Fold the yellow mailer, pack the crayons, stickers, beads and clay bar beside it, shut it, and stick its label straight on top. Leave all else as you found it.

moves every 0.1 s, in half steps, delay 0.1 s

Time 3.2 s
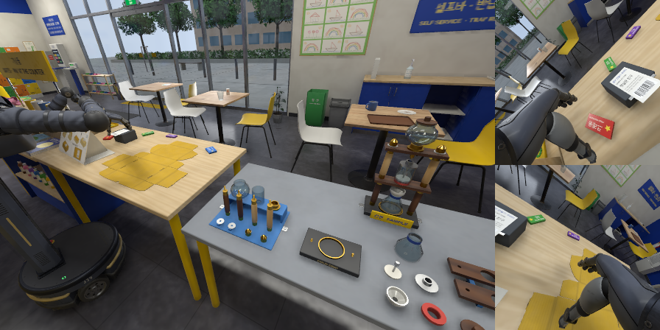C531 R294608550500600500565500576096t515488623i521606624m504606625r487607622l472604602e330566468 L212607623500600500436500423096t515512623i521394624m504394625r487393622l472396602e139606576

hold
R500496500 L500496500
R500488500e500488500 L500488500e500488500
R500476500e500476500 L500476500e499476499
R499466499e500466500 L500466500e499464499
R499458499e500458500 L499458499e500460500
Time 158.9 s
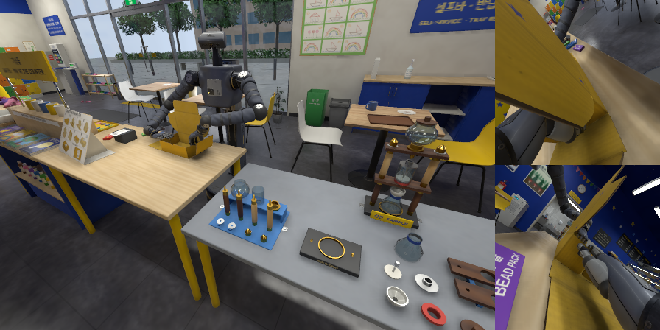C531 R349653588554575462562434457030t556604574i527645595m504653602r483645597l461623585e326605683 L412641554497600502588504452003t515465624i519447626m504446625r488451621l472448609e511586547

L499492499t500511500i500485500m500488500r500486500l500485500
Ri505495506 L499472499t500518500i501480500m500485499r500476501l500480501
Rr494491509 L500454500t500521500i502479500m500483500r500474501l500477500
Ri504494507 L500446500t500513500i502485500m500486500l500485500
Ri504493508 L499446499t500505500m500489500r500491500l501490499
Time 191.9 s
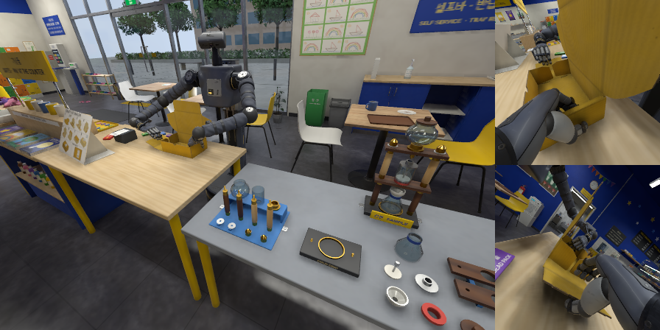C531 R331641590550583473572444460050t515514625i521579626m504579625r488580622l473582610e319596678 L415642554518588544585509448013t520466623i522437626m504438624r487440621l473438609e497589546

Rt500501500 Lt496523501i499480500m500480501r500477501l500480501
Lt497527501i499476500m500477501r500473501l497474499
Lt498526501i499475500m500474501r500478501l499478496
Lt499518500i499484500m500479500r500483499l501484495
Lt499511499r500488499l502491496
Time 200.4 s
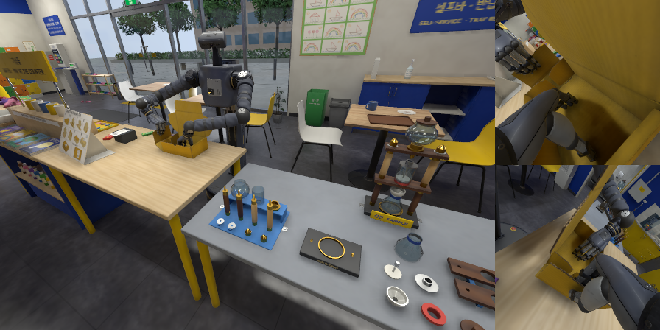C531 R344627583505600498591494460000t515532623i521544623m504543623r488547622l472549609e313584668 L393647559501600507575504434096t516510624i521400626m504398625r487398621l472400604e486591547

R490506501 Lt500497501i500499500
Lm500500501
Lt499497501i500499500
hold
Lt499494502i500501500m500501501
R497502497 Lt499491503i500502501m499502501
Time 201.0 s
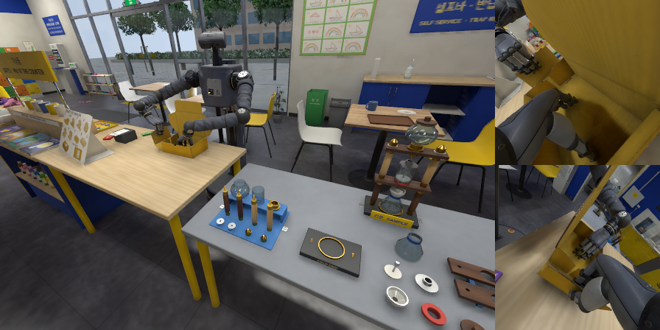C531 R343628584506600497591493460000t515531623i521543623m504543623r488547622l472549609e313584669 L393647559501600507575504434096t516511623i521400626m505398625r487398621l472400604e486591547

R496502496 Lt499489503i500502501
Rt503526490m501489492
Lt499493502i500499500
Lt499494502m500502501
Lt499495501i500497499
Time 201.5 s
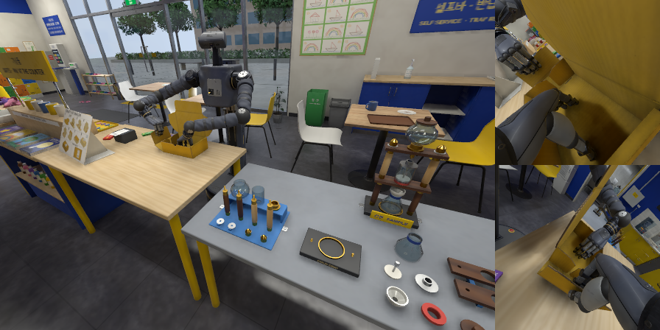C531 R342628584506600497591493460000t516531623i521543623m505543623r488547622l472549609e313584669 L393647559501600507575504434095t516510624i521403627m504398625r487398621l472400604e486591547

Rt502523492i498487493m501490494 Lt499496501i500498499m500501500
Rt501510497i499494497m500496497 Lt499497501i500498499
R497502497t500499500i500501500m500501500
R496502498500500497500t500499500i500502501m500502500r500502500l500502500 Lt500497501i500498500m500500501
Rt500498500i500503501m501503500r500504500l500504500
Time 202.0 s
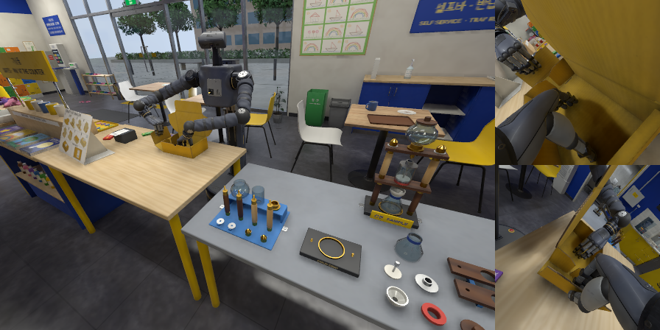C531 R342628584506600497591493460000t516529624i521545623m504544623r488547622l472549609e313584669 L393647559501600507575504434096t516511623i521399625m504398624r487398621l472400604e486591547

R497504497t500497500i500503501m500504500r500505500l500505500
R497504497t500491500i500516501m501514501r500514500l499517501 Lt499494502i500502501m500501501
Rt499485501i501531502m500525503r500526501l499521501 Lt499489503i500505501m499502501
R497502500500500497500t499481501i500530501m500525502r500527500l500524500 Lt499482504i500507502m499504501
R494484500t499488500i500518500r500517499 Lt499485503i500504501m499503501
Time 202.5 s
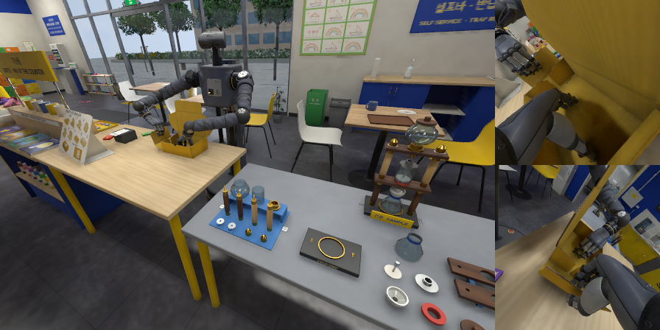C531 R342628584508600497591492460035t515517624i521567626m505565625r488570623l471570610e313585670 L393647559501600507575504434095t516510624i521402626m504398625r487398621l472400604e486591547

R490462501499500496500t500497500i500509499m500512500r500508499l501510499 Lt499490502i499500500m500503501
R490448501497500494500t500503499 Lt499493502i500498500m500503501
R489450502497500494500t500504500r500501500 Lt500494502i500496499m500502501
R471460510496500490500t500502500 Lt500495501i500496499
R450474525493500484500 Lt499496501i500497499
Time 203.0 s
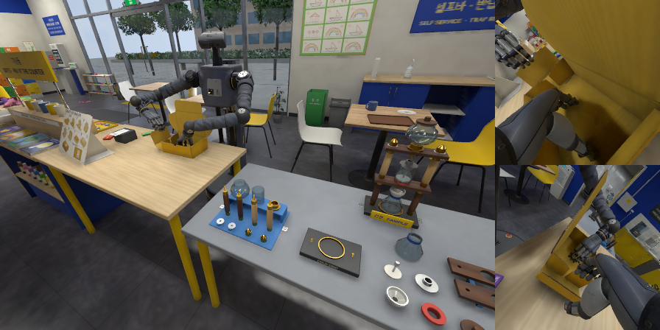C531 R339617585512599494591486460054t515512624i521581625m504581625r488582622l472583609e312581672 L393647559501600507575504434095t516510624i521402627m504398625r487398621l472400604e486591547

R430498536491500478500 Lt499497501m499501501
R419520543491500473500
R440540532490500471500 Li500497499
R470552515488500470500 Lt500495501i500497499
R496558498487500468500e513536490 Lt500491502i500499499m500501500
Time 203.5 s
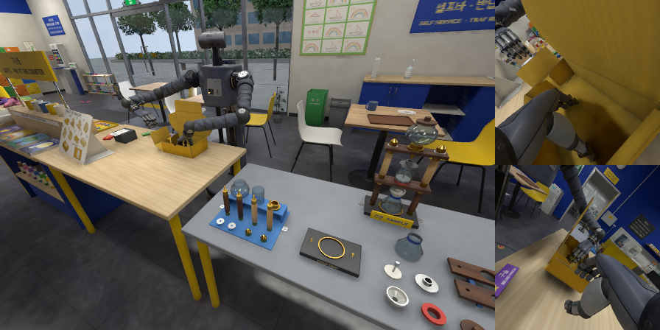C531 R324620594535592484585462463054t515512624i521581625m504581625r488582622l472583609e313584679 L393647559501600507575504434095t516511623i521403627m504398625r487398621l472400604e486591547

R513558490488500470500 Lt500488503i501500500m500502501
R524550485489500474500 Lt500489503i500499500
R532536484492500480500 Lt500492502i500497499m500502501
R536526483495500486500 Lt499492502
R537518481496500490500 Lt499490503i500499500
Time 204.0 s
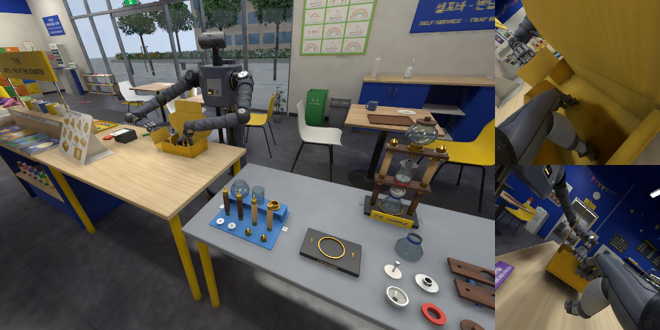C531 R330631592556579475572439468054t515512624i521581625m504581625r488582622l472583609e318594675 L393647559501600507575504434094t516510624i521404627m505398625r487398621l472400604e486591547

R539514480497500491500
R540514479497500491500 Lt499492502i500497499
R539516480496500493500m499501500 Lt499494502i500497499
R537516481496500493500 Lt499496501i500497499m499501500
R539516480497500491500e510514490 Lt499496501i500497499
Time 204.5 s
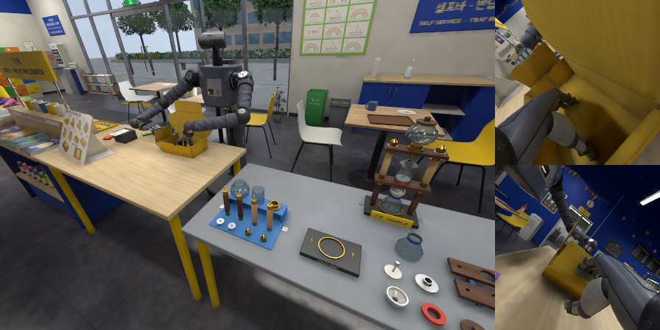C531 R341635587562573472567432471054t515512624i521581625m504581625r488582622l472583609e321600673 L393647559501600507575504434095t516510624i521402626m505398625r487398621l472400604e486591547

R539516480497500491500 Lt499497501
R527516485m500499500 Lm500500501
Rm500497501 Li500499500
Ri500496501m501495501 Lt500495501
Rm501494501
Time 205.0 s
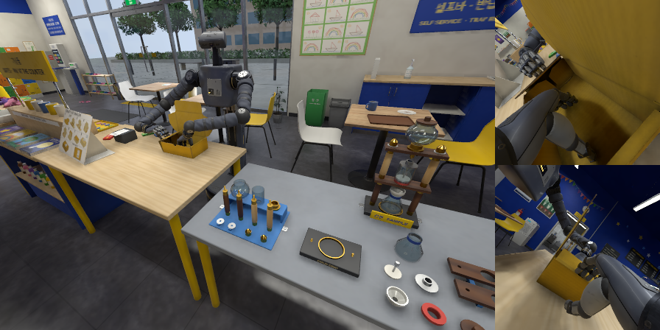C531 R348636584566569470563427473058t515512624i521584625m504586625r488582622l472583609e323602672 L393647559501600507575504434096t515511623i521398626m504398624r487398621l472400604e486591547

R503512497t500503500i500496500m500498500r500497500l500497500 Lt500493502i500502501m500501501
R510500499501498499500m500499500 Lt500491503i500503501
R518486499500498494500m500500499l500498500 Lt500493502i500502500
R530478497t500499500i500500499m501500500r500499500 Lt500493502
R536476494t500507499i500497500m500498500
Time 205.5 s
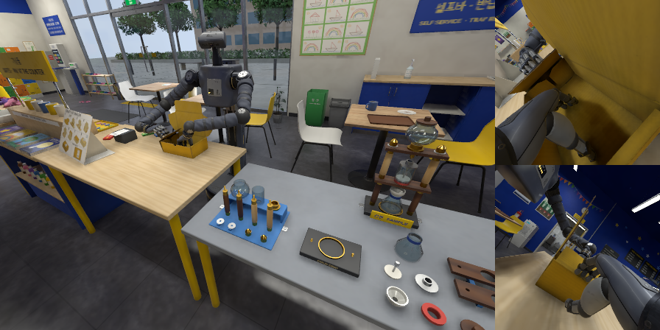C531 R351633584569566470561425473053t515514624i521581625m504584625r488579622l472581609e323602673 L393647559501600507575504434095t516510624i521403627m505398625r487398621l472400604e486591547

R540484490503500506500t501517498i500493500m500495500 Lt499494502
R541494489504500510500t502526495i500487499m500492500 Li500496499
R539502486505500511500t500494501i500501500m500497501 Lt499495502
R534508484507500513500t499485502 Lt499496501i500495499m499501501
R523506487t499481502i500507501m500501500
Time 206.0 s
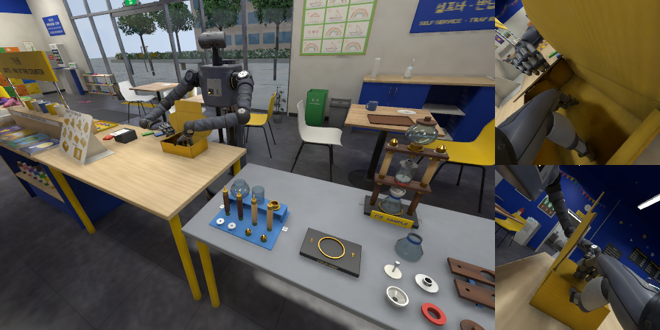C531 R361631581563572473566431471036t516526623i521575625m504578625r488579622l472581609e323601674 L393647559501600507575504434095t516510624i521402627m505398625r487398621l472400604e486591547

Rt499489500i500502500
Rt499493500 Lt500494502i500501500
Rt500498500i500499500 Lt500495502i500501500
R499504496501500501500t500504500i500498500r500497500l500497500 Lt500496501i500499500
R500506497505500511500t500513500i500489500r500489500l500489500e487484498 Lm500500501
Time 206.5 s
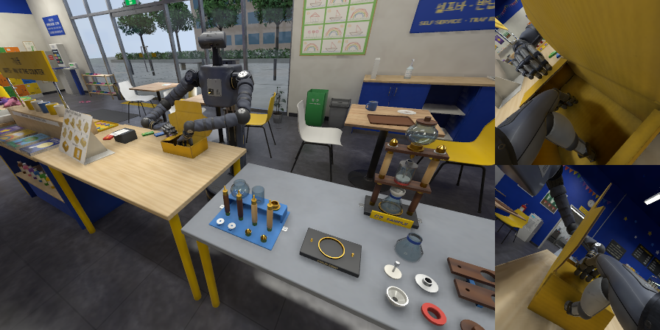C531 R363631581562574473568433470053t515511624i521579625m504579625r488579622l472581609e323602674 L393647559501600507575504434096t515511623i521400626m504398625r487398621l472400604e486591547

R504506496512498524500t500513500i500488500r500489500l500489500 Lt500495501
R506508495515498530500t501503500i500499500m500499500r500498500l500498500 Lt500493502i500502501m500501501
R504508493515498530500t501505499i500500499m500498500 Lt500494501i500501500
R503510494517496530500t501508499i500498499m500495500r500501500l500502500 Lt500495502m499500501
R504512493519494529500i500496500r500497500l500498500 Lt500496501i500497499
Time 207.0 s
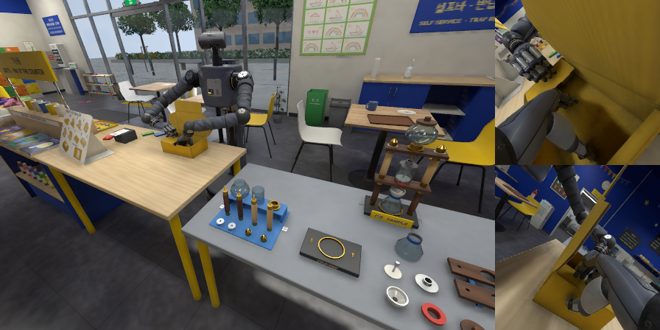C531 R364633580542589484582455465041t515519624i521573625m504577625r488572622l472573609e318594670 L393647559501600507575504434096t515511623i521403627m505398625r487398621l472400604e486592547

R504512493522494526500i500496500m500497500
R503512494523494525500i500496500m500497500r500497500l501497500
R500516494526494522500t500505500i500496500r500499500l501497500 Lt500497501
R500518494529496519500m500497500r500499500l500497500
R500520494532496517500t500505499r500498500
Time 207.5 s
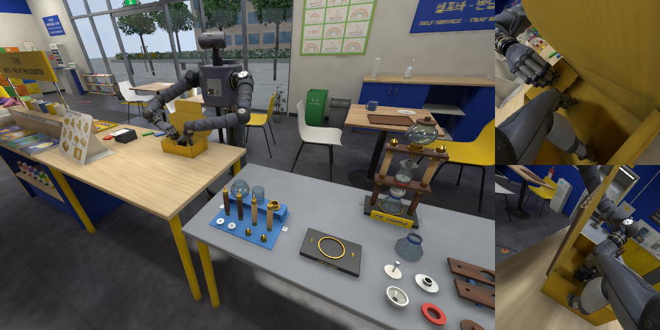C531 R364635580521598506591483463031t515524624i521568625m504572625r488568622l473569609e317591658 L393647559501600507575504434096t515511623i520402627m504398625r487398621l472400604e486592547

R499520493532496514500t500505499i500497500m500497500l500498500
R499518493534496512500t499505499i500496499l500497500e512490442
R499518493534498512500t499505499i500496499r500498499
R500518492532500517500t499507499m500498500r500498499
R500518492531500518500t500508499i500497500
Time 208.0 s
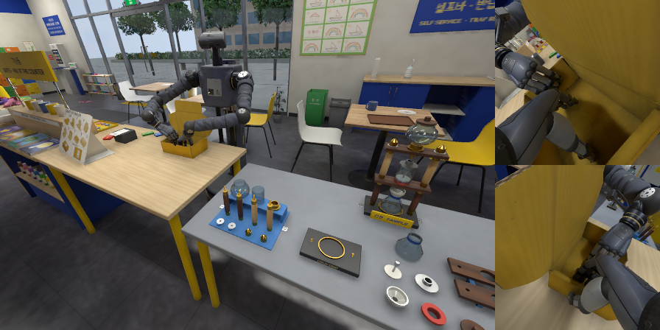C531 R363639580507593536593507464024t515527624i521564624m504568625r488566621l472566609e321589643 L393647559501600507575504434096t515511623i520402627m504398625r487398621l472400604e486592547

R499514493519500512500t500509498i500497499m500497499l500499500
Rt500510497i500496499m500497499l500498500
Rt499512497i500496499m500497499
Rt499513496i499495499m500496499
Rt499514496r500498500
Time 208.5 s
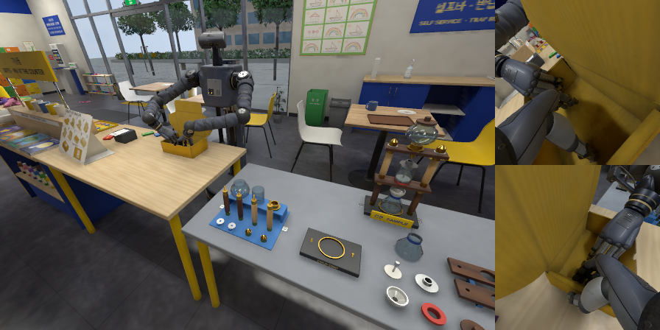C531 R363640580500589546592518465022t516528624i521563624m504567625r488566621l472563609e323588639 L393647559500600507575504434096t515511623i520402627m504398625r487398621l472400604e486592547

Rt499515496i499494499
R494508500t499516496m500495499
R492508500503500497500t500517495i500493498r500497500
R492508500502500496500t500518495i500492498m500493498l500499500
R490508501500500494500t500519494i500491497r500496499
R489506502499502493500t499520493i499489497m501492497r500495499l500498500
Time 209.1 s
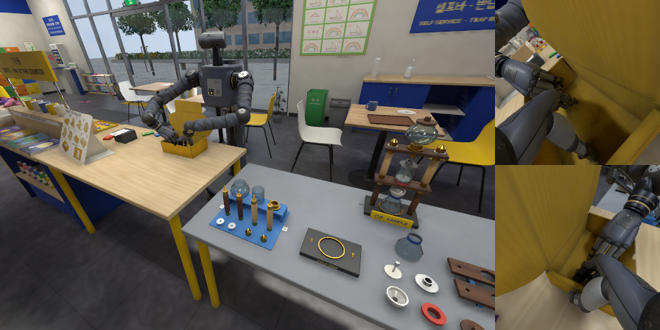C531 R362640580503589545593515466020t516530624i521563625m504567625r488566621l472563609e322588640 L393647559500600507575504434096t515511623i520402627m504398625r487398621l472400604e486592547

R490506501496502490500
R490506501496500487500t500521493i499487496m501491497l501498499
R489506500496500487500
R490506501496500487500t500522492i500485495m500491497r501494498l501498500
R490506501496502487500t499522492i500483495m500490497
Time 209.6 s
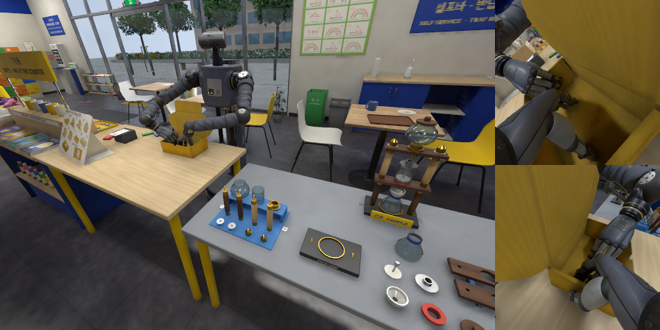C531 R362640580512590542594503465017t516533623i521564625m505566625r487566621l472562609e322590643 L393647559501600507575504434096t515511623i520402627m504398625r487398621l472400604e486592547

R490504501496502487500t499523491i500482494m500490496r501494498
R492504500498500489500t499524491i499481493m500489496l500497499
hold
R499504499499500496500t499523490i499480492m500491496r500497499
Rt500523490m500491497r500500501
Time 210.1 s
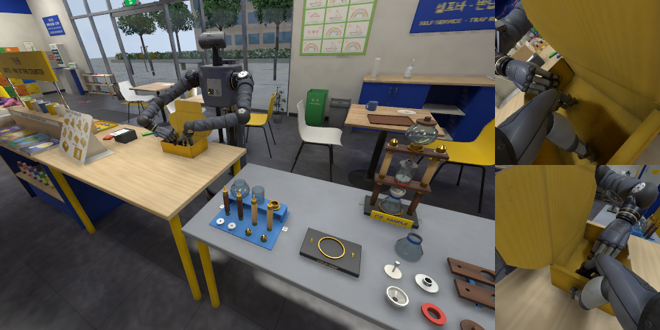C531 R361640581519590540593496465004t516539622i521558624m504558623r488560620l473559608e322591644 L393647559500600507575504434096t515511623i520402627m504399625r487398621l472400604e486592547

Rt500522490m500496499r500500501
hold
Rr500498500
R502508496503500494500
R503514494505498490500
R503518494503498492500i497483493m500495498r500498500
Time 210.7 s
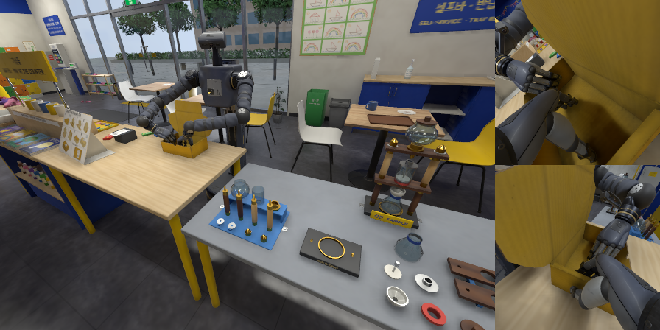C531 R361640581522589541593493465004t517539622i523558624m504557623r488559621l473559608e323592644 L393647559500600507575504434096t515512623i520402627m504399625r487398621l472400604e486592547

R504522496
R504526496503500497500t502524489i498485495m500496499
R503528494507500496500i500485494r500498500
R504530496509498497500
R506530497509498497500
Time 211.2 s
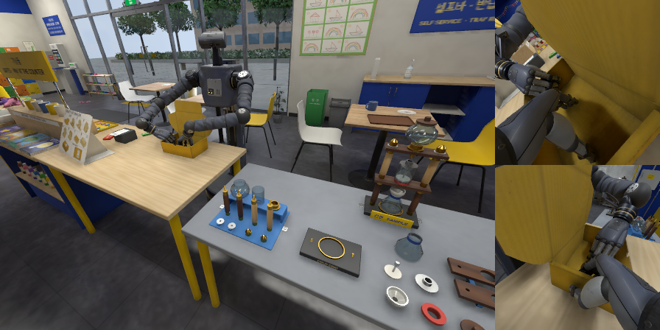C531 R360641580524586544593492465003t520540621i520558625m504557623r488556621l473559608e324593641 L393647559500600507575504434096t515512623i520402627m504399625r487398621l472400604e486592547

R504530499509500497500r500498499
R504530499
R504530499506500497500
hold
hold
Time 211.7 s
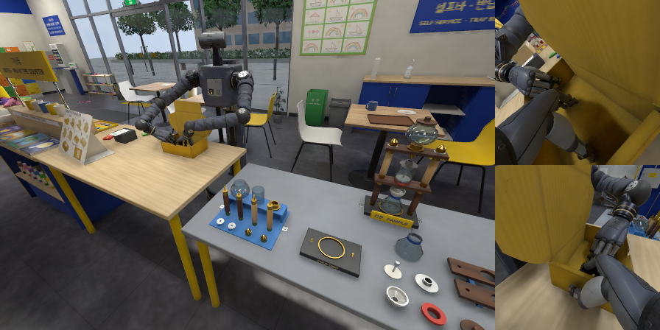C531 R360642580525585546594491466003t521540622i520558624m504557623r488556620l473559608e325593639 L393647559500600507575504434096t514512623i520402627m503399625r487398621l472400604e486592547

R504526499504502499500t498520491i500487495 Li500499499m501503500r500509500l500506503
R506522500501502501500t499509497i500495498m500499499 Lt501489503i500503500m501506500
R506518500500502500500t500499500i500501500m500501500r500501500 Lt501477504i500509500m501509500
R506512500500502500500t500498500i499502500m500502500r500502500l500502500 L507516496t501463504i500513500m500512500
R503506500499502501500t499498499i500503500m500503500r500504500l500504500 L507482496t501459503i500515500m500513501e507484493
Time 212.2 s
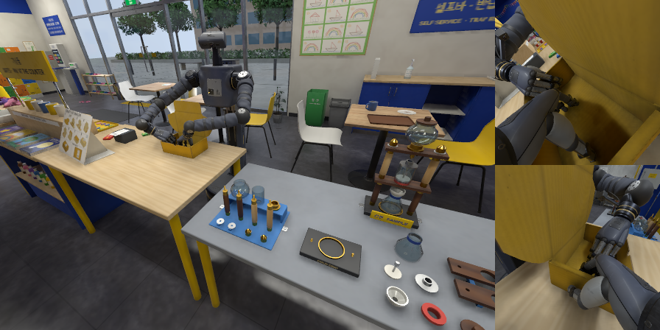C531 R361642580524587543593492465007t522536622i520559624m504558623r488556620l472560608e324593641 L394647558501600507575503434085t515507624i520411627m504405625r487406621l472405607e486591547

R503500500497500500500t499498499i500504500m500504500r500505500l500505500 L506444500t501461501i500512499m500510500r500502500l500502501e510468485
R501494501496500498500t497489501i500511500m500511501r500510501l499513501 L506414497t501477496i500508499m500507500r500505500l500504501
R501488501494500500500t496479503i500519501m500518502r500515501l499516501 L513406493501498501500t499516498i501501498m500509500r500514500l500510502
R499482496494500503500t496473503i500524501m500523502r500527501l499521501 L522430491500494500500t499522499i501493499m500501501r500506500l500505501
R499486496t497474501i500523500m500524501r500523501l500520498 L517472492m500498500
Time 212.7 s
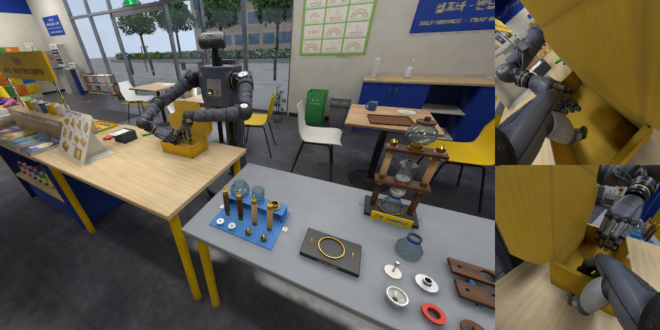C531 R361640580522589539594492466049t517516625i521580626m504578625r488576622l471581610e323592643 L397628557501600507576504436049t515484625i521421626m504419625r487417621l472414609e491582542

R500496497499500501500t498483500m500517500r500517501l502513497e496492498
Ri500507500r500510500l502508497e497494500
R499502501
hold
hold
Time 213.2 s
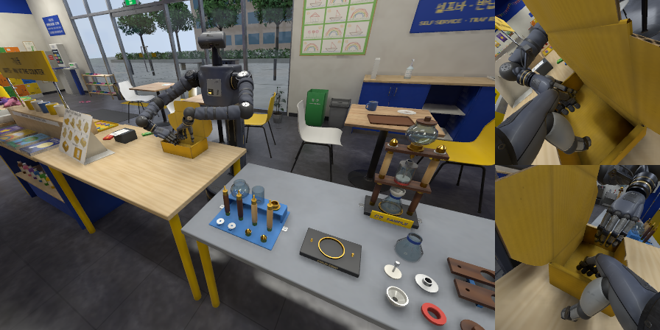C531 R360640579522590538594492466082t515499625i521595626m504595625r488596622l473596607e322591644 L397627557501600508577504436060t515491624i521416626m504415625r487415621l472413609e491582542

R499482496493496501500 L520480492499494501500
R497464491487492504500 L542462483497488500500
R496446487483490505500 L563464471497484500500
R492438486479490506500 L578474463497478500500
R482444490478496509500 L582478459497476500500
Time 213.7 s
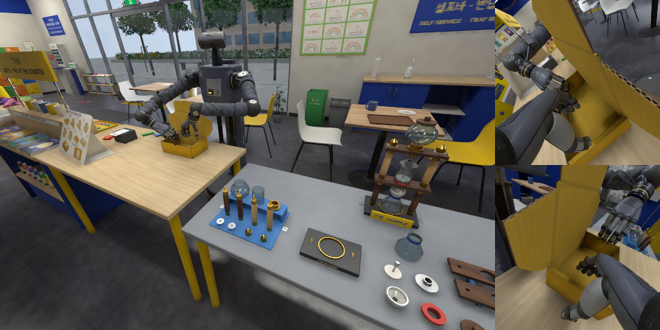C531 R359629576516595528596491473082t515499625i521595626m504595625r488596622l473596606e320587644 L410620550500600505584503446060t515491624i521416626m504415625r487415621l472413609e506578543

R475456496481502509500 L581480457494476500500
R470464501483506508500 L579480459496476498500e584470522
R469466502483508508500 L579478459496476498500e580470526
R463472507487514510500 L580480460496476498500e577474532
R457480513488522511500 L578482463496478498500e570474533
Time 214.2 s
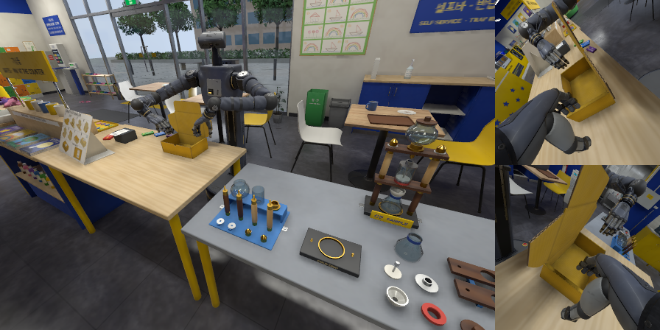C531 R350619576508599511595496468082t515499625i521595626m504595625r488596622l473596606e315582652 L433614539500600501595501467060t515491624i521416626m504415625r487415621l472413609e530570550

R453486514488526511500 L546488476497486500500
R451488516490526510500 L513496493
R449492515493528507500e487478553
R449496515496530504500e489478552
R451498516496530504500
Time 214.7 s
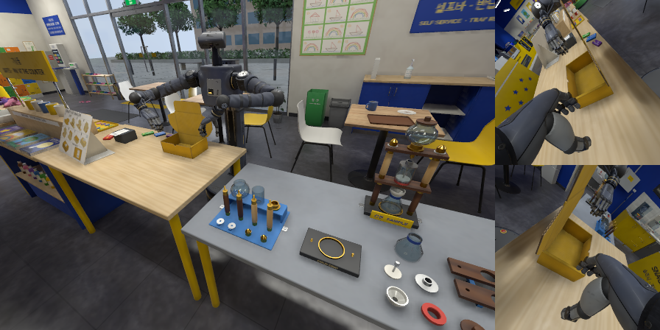C531 R336616579502600502583499444082t515499625i521595626m504595625r488596622l473596606e311576667 L438612536500600500596500473060t515491624i521416626m504415625r487415621l472413609e535568553

R454498516496530504500
R454498516499530501500
R451504516500530500500
R453504514500530500500
R453502514500532500500
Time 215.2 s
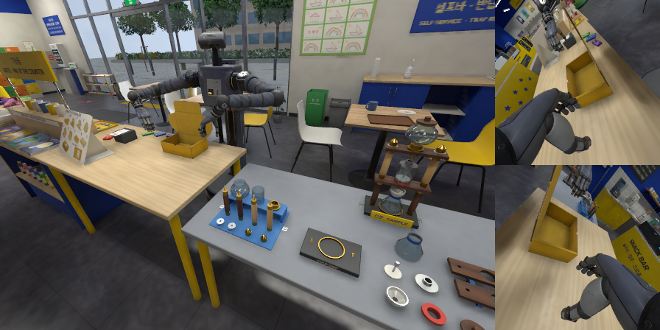C531 R323616584501600500563500422082t515499625i521595626m504595625r488596622l473596606e310573679 L438612536500600500596500473060t515491624i521416626m504415625r487415621l472413609e535568553

R453504514501532501500
R454504516501530501500
R454504516500530500500
R454504516499532501500
R453502514499532501500
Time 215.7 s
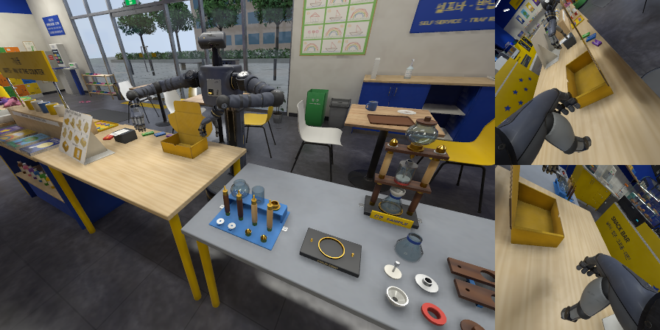C531 R310617588500600500537500407082t515499625i521595626m504595625r488596622l473596606e310569687 L438613536500600500596500473060t515491624i521416626m504415625r487415621l472413609e535568553

R454502516500530500500
R454504516500530500500
R453504514500530500500
R453504514500530500500
R454502516501532501500
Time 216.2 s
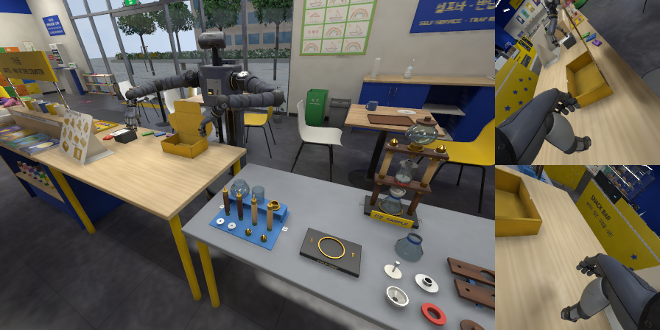C531 R297618592500600500508500400082t515499625i521595626m504595625r488596622l473596606e311566693 L438613536500600500596500473060t515491624i521416626m504415625r487415621l472413609e535568553

R454502516500532500500
R453504514500530500500
R453504514500530500500
R454504516499532501500
R453504517500532503500
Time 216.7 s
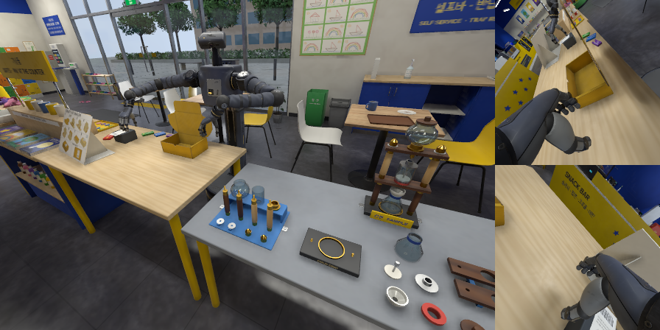C531 R284619596500600500478500403082t515499625i521595626m504595625r488596622l473596606e311564696 L438613536500600500596500473060t515491624i521416626m504415625r487415621l472413609e535568553

R454502516501530501500
R454502516500530500500
R453502514500532500500
R453504514500532500500
R454504513500530500500
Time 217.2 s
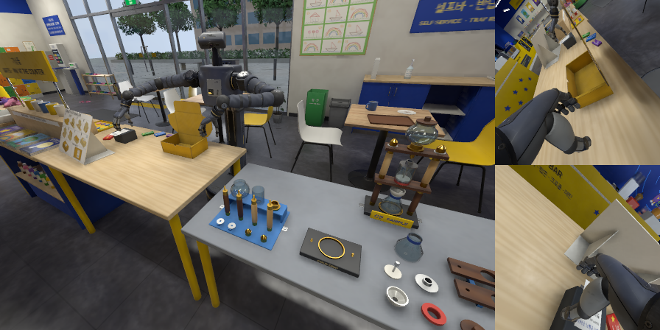C531 R271619600500600500450500414082t515499625i521595626m504595625r488596622l473596606e311564696 L438613536500600500596500473060t515491624i521416626m504415625r487415621l472413609e535568553

R454504516501530501500
R454502516501532501500e497498491
R454502516500532500500
R454502513499530501500
R453504514501530501500
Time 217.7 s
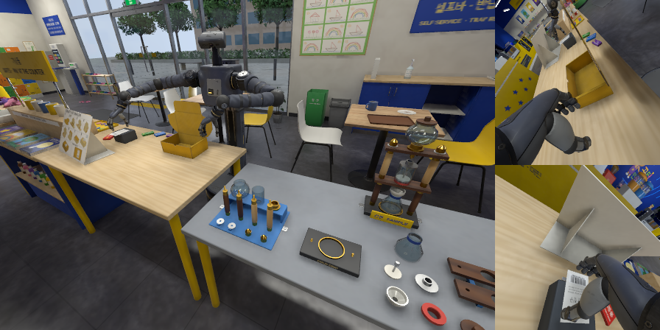C531 R258620604500600500426500432082t515499625i521595626m504595625r488596622l473596606e311565693 L438613536500600500596500473060t515491624i521416626m504415625r487415621l472413609e535568553

R453502514501532501500
R453502514500532500500
R454504516500530500500
R454504516501530501500
R454502516500532503500
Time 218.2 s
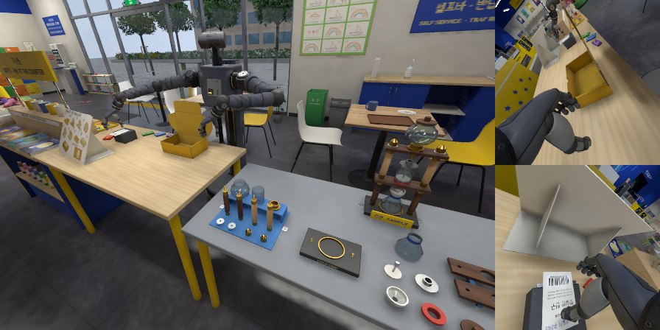C531 R245621609500600500410501457082t515499625i521595626m504595625r488596622l473596606e310568687 L438613536500600500596500473060t515491624i521416626m504415625r487415621l472413609e535568553

R454502513499532501500
R457502513500528500500
R474502508500516500500
R491502503501506501500
hold
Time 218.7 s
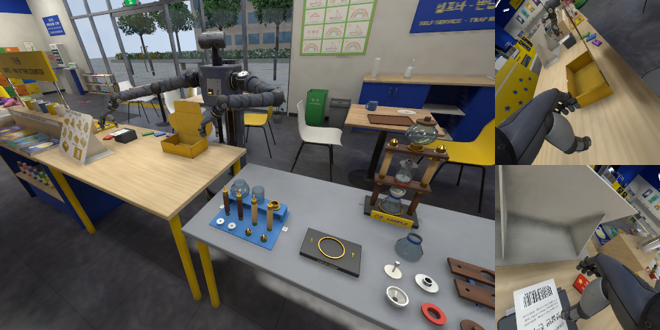C531 R236622611500600500403500476082t515499625i521595626m504595625r488596622l473596606e310570681 L438613536500600500596500473060t515491624i521416626m504415625r487415621l472413609e535568553

R501498501
hold
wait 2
R501498501 L501500501
hold
R501498501
